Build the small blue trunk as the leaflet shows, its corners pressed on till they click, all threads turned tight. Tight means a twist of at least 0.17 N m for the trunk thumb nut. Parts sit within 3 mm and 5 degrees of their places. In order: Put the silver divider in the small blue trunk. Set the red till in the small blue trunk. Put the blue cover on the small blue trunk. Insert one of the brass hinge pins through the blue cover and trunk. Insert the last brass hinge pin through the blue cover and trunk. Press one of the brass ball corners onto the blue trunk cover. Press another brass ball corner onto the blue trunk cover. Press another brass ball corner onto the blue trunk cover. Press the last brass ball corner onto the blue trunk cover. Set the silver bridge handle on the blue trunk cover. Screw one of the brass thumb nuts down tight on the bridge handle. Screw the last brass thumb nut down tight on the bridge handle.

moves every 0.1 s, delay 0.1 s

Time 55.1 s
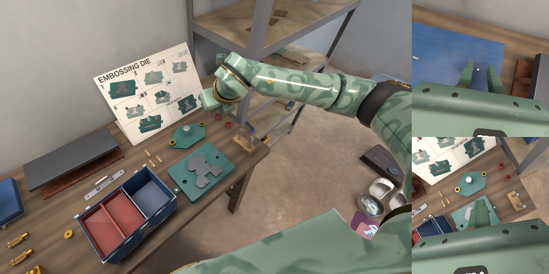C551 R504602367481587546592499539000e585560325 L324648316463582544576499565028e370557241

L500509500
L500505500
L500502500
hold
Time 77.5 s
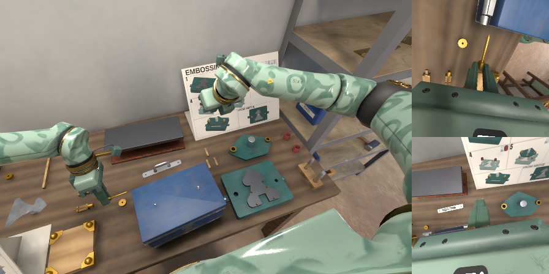C551 R504602367481587546592499539000e585560325 L425640310515594469537465414011e391545276

L503508502
L506504502
L507501503
L507499503
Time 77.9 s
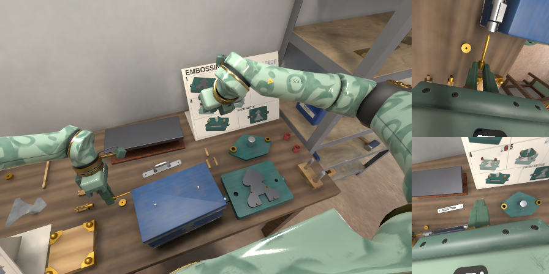C551 R504602367481587546592499539000e585560325 L426644312515594469537466414011e393548278

L506499502
L505499502
L503500501
L501499500501500500500
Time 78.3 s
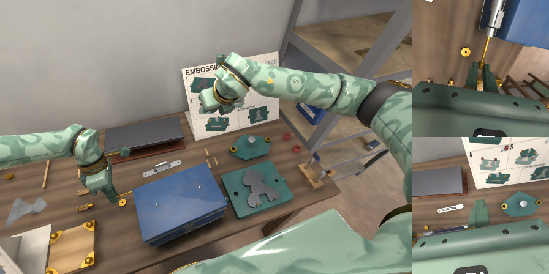C551 R504602367481587546592499539000e585560325 L429644313515594469537466414011e395548279

L500499500
hold
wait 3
L499499500
hold
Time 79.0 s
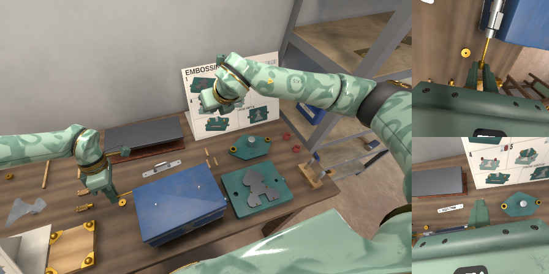C551 R504602367481587546592499539000e585560325 L429644313515594469537466413011e395548279

hold
hold
L505499503
L510499505
